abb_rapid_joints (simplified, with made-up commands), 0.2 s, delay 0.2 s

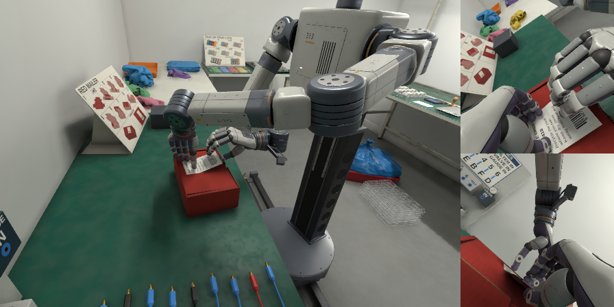R joints 23 12 -78 102 -67 -93 76, 489 -3 107, 78 -28 -57, 58 -2 81, 25, tips 16 24 125, 21 64 125, 4 64 125, -12 65 121, -28 67 109. L joints 78 15 -95 65 113 -63 -56, 554 -20 92, -9 11 -99, 18 98 9, 35, tips 15 -21 124, 21 -72 125, 4 -71 125, -13 -73 122, -27 -75 109. Torso joints 730. Base. Camera 773 556 496, -45 -73 -52, -87 49 6
T_ROB_R: MoveAbsJ [23.5,11.7,-78.1,102.4,-66.9,-93.2,75.7], v10, fine, tool0;
T_ROB_R: g_MoveTo 24.9;
T_ROB_R: Set_thumb [16.0,24.1,124.7];
T_ROB_R: Set_index [20.9,64.3,125.0];
T_ROB_R: Set_middle [3.8,63.8,125.2];
T_ROB_R: Set_ring [-12.2,64.9,121.1];
T_ROB_R: Set_little [-28.0,67.1,108.7];
T_ROB_L: MoveAbsJ [78.3,14.7,-94.8,65.5,112.9,-63.1,-56.3], v10, fine, tool0;
T_ROB_L: g_MoveTo 35.1;
T_ROB_L: Set_thumb [15.1,-21.2,124.2];
T_ROB_L: Set_index [21.0,-72.2,125.4];
T_ROB_L: Set_middle [4.0,-70.5,124.5];
T_ROB_L: Set_ring [-12.7,-73.2,121.8];
T_ROB_L: Set_little [-27.5,-75.2,109.0];
Set_torso [729.6];
Set_base [0.0,0.0,0.0];

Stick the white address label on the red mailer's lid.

T_ROB_R: MoveAbsJ [23.5,11.7,-78.0,102.5,-66.8,-93.2,75.6], v10, fine, tool0;
T_ROB_R: g_MoveTo 22.5;
T_ROB_R: Set_thumb [14.0,26.3,123.6];
T_ROB_R: Set_index [20.6,64.1,124.9];
T_ROB_R: Set_middle [3.8,64.0,125.3];
T_ROB_R: Set_ring [-12.2,65.0,121.1];
T_ROB_R: Set_little [-28.3,66.4,108.7];
T_ROB_L: MoveAbsJ [78.1,14.3,-95.1,64.7,112.8,-63.4,-56.5], v20, fine, tool0;
T_ROB_L: g_MoveTo 39.6;
T_ROB_L: Set_thumb [15.3,-21.9,124.4];
T_ROB_L: Set_index [21.0,-71.5,125.6];
T_ROB_L: Set_middle [3.0,-79.5,127.5];
T_ROB_L: Set_ring [-12.8,-73.3,121.9];
T_ROB_L: Set_little [-27.5,-75.1,109.0];
Set_base [0.1,0.1,0.0];
